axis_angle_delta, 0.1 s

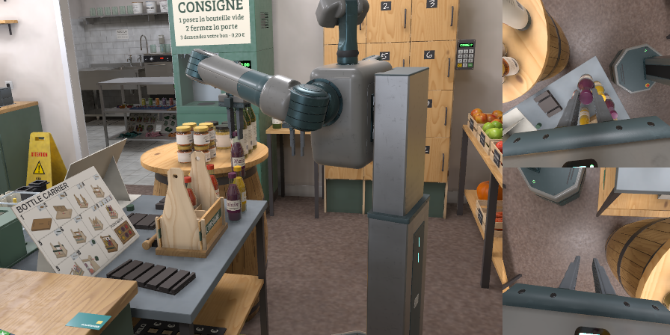R 491 -491 154, 0 0 -100, 98 20 0, 30. L 594 -163 295, 0 0 -100, -100 9 0, 29. Base. Camera -540 1442 724, 53 -80 -28, -84 -54 -5

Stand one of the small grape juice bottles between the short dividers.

right position: 0.0 0.0 0.0
left position: 2.4 2.4 6.9; rotation: 0.02 0.02 1.00 3.5; gripper: 0.0
base: 0.0 0.0 0.0
